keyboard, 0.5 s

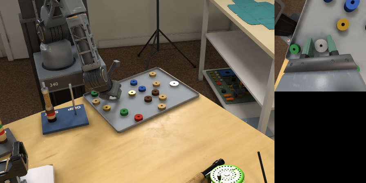R -129 700 1066, 24 76 60, 93 0 -37, 38. Base. Camera 729, -2 55 84, 100 4 0

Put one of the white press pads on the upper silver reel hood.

> a42 r84 s26 x6
